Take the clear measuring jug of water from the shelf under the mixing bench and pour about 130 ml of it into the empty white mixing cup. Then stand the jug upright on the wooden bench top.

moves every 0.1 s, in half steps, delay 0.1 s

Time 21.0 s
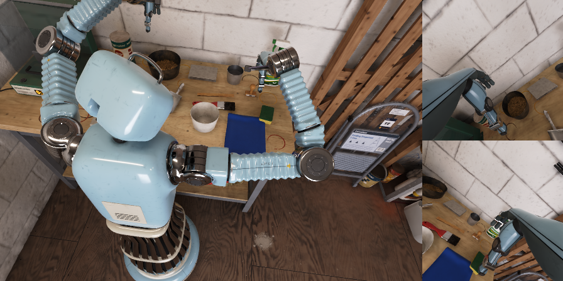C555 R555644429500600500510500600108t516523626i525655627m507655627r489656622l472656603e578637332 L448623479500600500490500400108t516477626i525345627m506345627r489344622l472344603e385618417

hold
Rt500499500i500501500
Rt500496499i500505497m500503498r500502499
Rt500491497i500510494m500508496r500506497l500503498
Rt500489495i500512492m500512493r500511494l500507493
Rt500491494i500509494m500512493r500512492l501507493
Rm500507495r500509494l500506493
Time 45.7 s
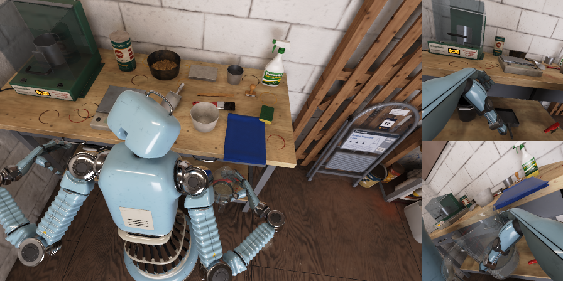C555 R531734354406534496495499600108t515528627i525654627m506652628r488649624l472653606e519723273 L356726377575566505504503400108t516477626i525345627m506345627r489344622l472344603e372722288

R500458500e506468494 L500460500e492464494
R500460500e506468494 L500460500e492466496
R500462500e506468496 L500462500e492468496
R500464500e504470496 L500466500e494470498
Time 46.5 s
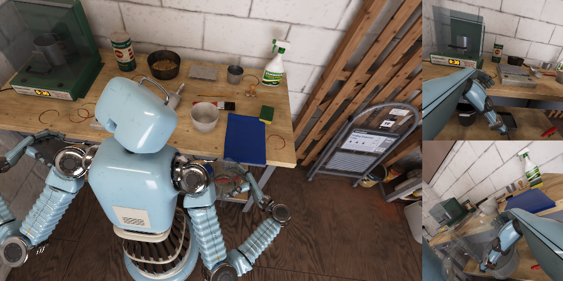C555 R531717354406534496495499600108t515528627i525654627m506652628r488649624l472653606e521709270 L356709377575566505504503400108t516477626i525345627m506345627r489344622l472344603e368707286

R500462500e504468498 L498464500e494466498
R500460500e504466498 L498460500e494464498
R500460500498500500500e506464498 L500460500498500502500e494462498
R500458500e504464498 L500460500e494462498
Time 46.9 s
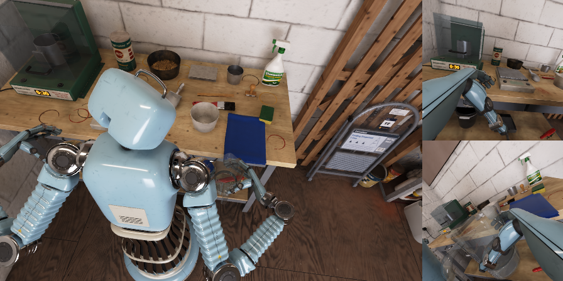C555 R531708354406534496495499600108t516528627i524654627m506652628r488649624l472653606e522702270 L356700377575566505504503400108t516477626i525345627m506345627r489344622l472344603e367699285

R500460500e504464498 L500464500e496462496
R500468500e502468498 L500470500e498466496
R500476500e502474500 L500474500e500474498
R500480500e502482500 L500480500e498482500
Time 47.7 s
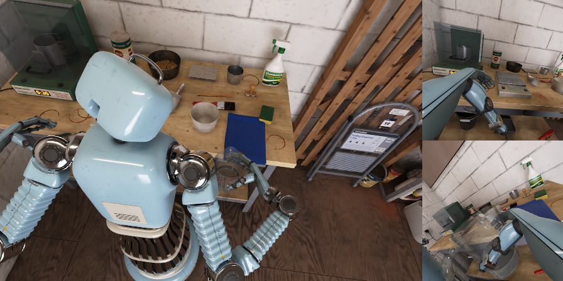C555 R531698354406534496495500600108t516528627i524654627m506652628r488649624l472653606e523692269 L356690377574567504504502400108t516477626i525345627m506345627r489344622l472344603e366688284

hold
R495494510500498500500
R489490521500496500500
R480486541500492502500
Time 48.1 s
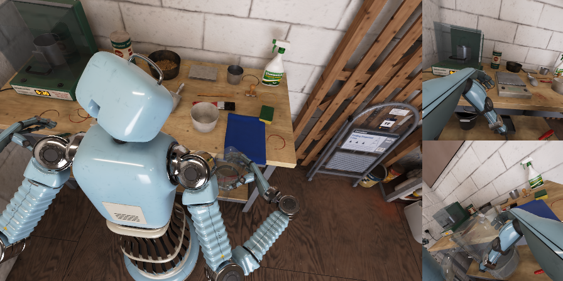C555 R531698355406534495495500600108t516528627i524654627m506652628r488649624l472653606e523692270 L356690377574567504504502400108t516477626i525345627m506345627r489344622l472344603e366688284

R471480558500490502500
R462474572500488502500
R458470580500488502500t500513502m501493501
R457468584500488502500
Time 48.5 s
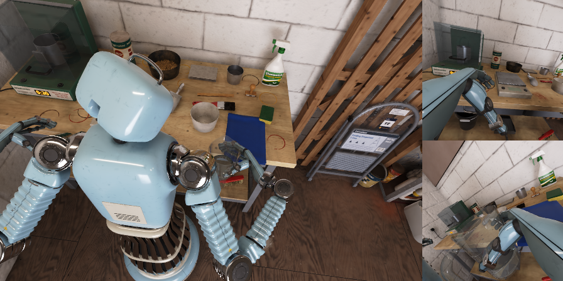C555 R524694367406532488487500599108t516528627i524654627m506652628r488649624l472653606e531695276 L356690377574567504504502400108t516477626i525345627m506345627r489344622l472344603e366688284

R457466586498486502500
R457464584496488502500
R460464580492490500500
R471472558482492499500
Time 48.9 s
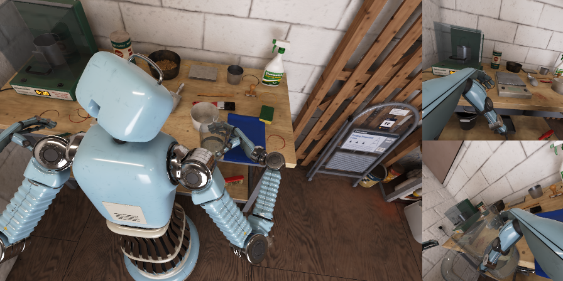C555 R515687385408531477476501597108t515528627i525654627m506652628r488649624l472653606e545698292 L356690377574567504504502400108t516477626i525345627m506345627r489344622l472344603e366688284

R484484537474498499500
R495492520472502498500
R497494510470502496500 L500500498
R500498506468500496500
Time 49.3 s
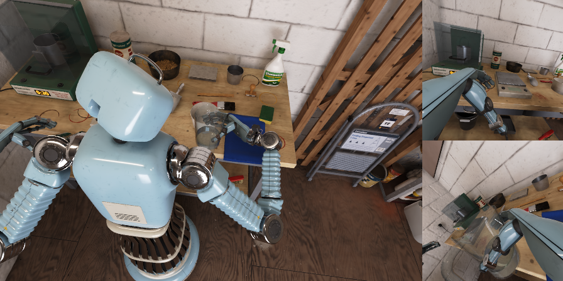C555 R511683394409526468472518594108t515528627i525654627m506652628r488649624l472653606e558692303 L356690377574567504504502400108t516477626i525345627m506345627r489344622l472344603e366688284

R500500508470500496500
R499498510470502496500
R499498512470502496500
R499498514470500496500
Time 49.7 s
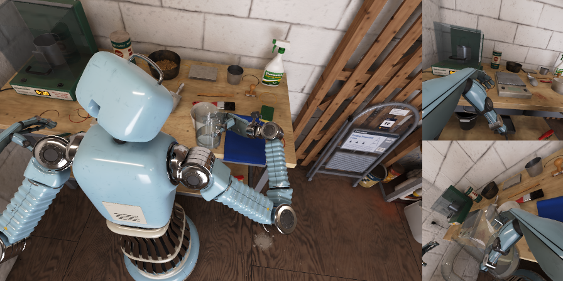C555 R511683396410520462473541587108t515528627i525654627m506652628r488649624l472653606e566682308 L356690377574567504504502400108t516477626i525345627m506345627r489344622l472344603e366688284

R499500516470500498500
R499500516470500496500
R499498516470500496500
R497498516472500496500
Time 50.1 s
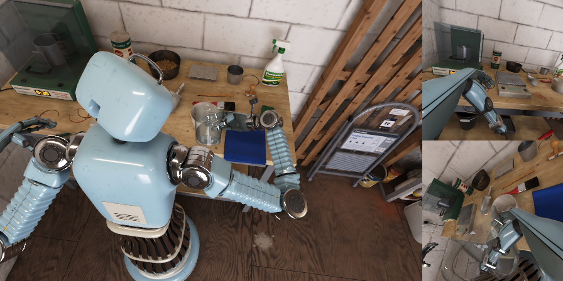C555 R510683399410513458474561575108t515528627i525655627m506652628r488650624l472653606e572673316 L356690377574567504504502400108t516477626i525345627m506345627r489344622l472344603e366688284

R497500514476500497500
R499498512480500497500
R500498508484500497500
R500498506490500499500
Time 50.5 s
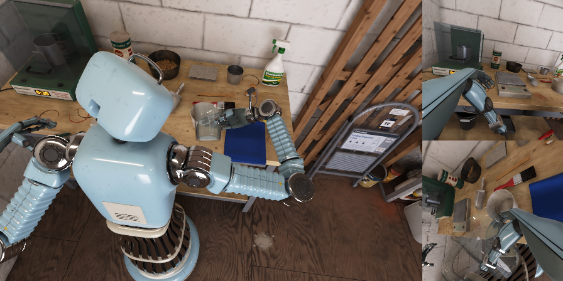C555 R510682402410506456475575561108t515528627i525655627m506652628r488650624l472653606e576666325 L356690377574567504504502400108t516477626i525345627m506345627r489344622l472344603e366688284

R500498502494500500500
hold
hold
hold
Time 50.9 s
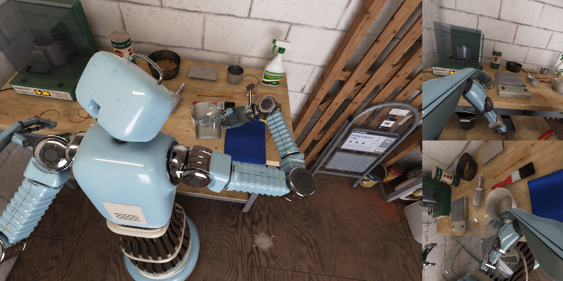C555 R510682403411504455475578557108t515528627i525655627m506653628r488650624l472653606e576664328 L356690377574567504504502400108t516477626i525345627m506345627r489344622l472344603e366688284

hold
Rt502513502i499491503m500492502
hold
hold
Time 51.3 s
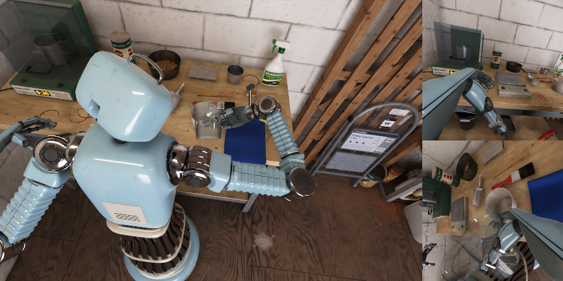C555 R510682403411504456475578557108t515528627i525655627m506653628r488650624l472653606e576664327 L356690377574567504504502400108t516477626i525345627m506345627r489344622l472344603e366688284

hold
hold
hold
hold
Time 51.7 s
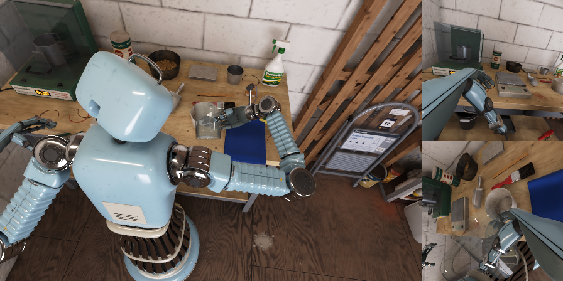C555 R510682403411504456475578557108t516528627i524655627m506653628r488650624l472653606e576664327 L356690377574567504504502400108t516477626i525345627m506345627r489344622l472344603e366688284

hold
hold
hold
hold
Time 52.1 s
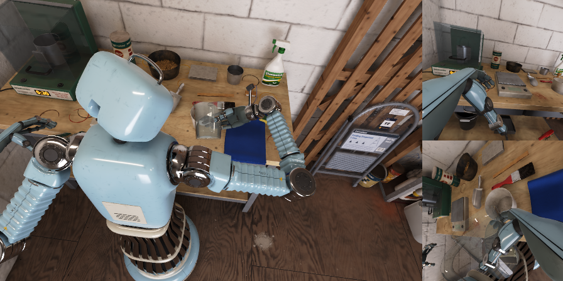C555 R510682403411504456475578557108t516528627i524655627m506653628r488650624l472653606e576664327 L356690377574567504504502400108t516477626i525345627m506345627r489344622l472344603e366688284

hold
hold
hold
hold
